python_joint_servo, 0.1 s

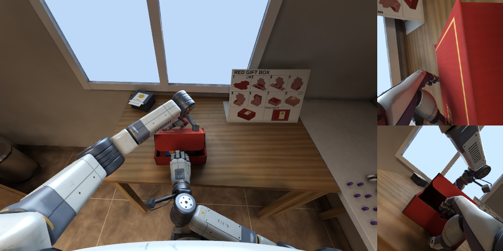R joints 4 11 -64 106 -56 -64 71, 426 53 81, 55 6 -83, 83 9 55, 71, tips 15 4 125, 21 90 125, 4 89 125, -13 91 122, -27 92 108. L joints 52 7 -60 68 26 -87 -9, 613 70 106, -4 62 -79, -64 59 50, 96, tips 8 16 121, 22 -102 125, 4 -106 125, -13 -106 121, -28 -103 103. Torso joints 841. Base. Head 0 50. Camera 126 -1 709, 64 0 -77, 0 -100 0
right.servo_j([0.064, 0.195, -1.122, 1.844, -0.978, -1.119, 1.246])
right.gripper.move(0.071)
right.move_thumb(0.015, 0.004, 0.125)
right.move_index(0.021, 0.090, 0.125)
right.move_middle(0.004, 0.089, 0.125)
right.move_ring(-0.013, 0.091, 0.122)
right.move_little(-0.027, 0.092, 0.108)
left.servo_j([0.914, 0.128, -1.040, 1.194, 0.452, -1.525, -0.150])
left.gripper.move(0.096)
left.move_thumb(0.008, 0.016, 0.121)
left.move_index(0.022, -0.102, 0.125)
left.move_middle(0.004, -0.106, 0.125)
left.move_ring(-0.013, -0.106, 0.121)
left.move_little(-0.028, -0.103, 0.103)
torso.move(0.841)
base.move(0.000, 0.000, 0.000)
head.move(0.000, 0.872)

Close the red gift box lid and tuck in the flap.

right.servo_j([0.086, 0.198, -1.122, 1.781, -1.072, -1.062, 1.346])
right.gripper.move(0.073)
right.move_middle(0.004, 0.095, 0.125)
left.servo_j([0.885, 0.156, -1.038, 1.245, 0.441, -1.500, -0.128])
left.gripper.move(0.092)
left.move_thumb(0.026, 0.011, 0.123)
left.move_index(0.023, -0.107, 0.124)
left.move_ring(-0.013, -0.107, 0.121)
left.move_little(-0.028, -0.104, 0.102)
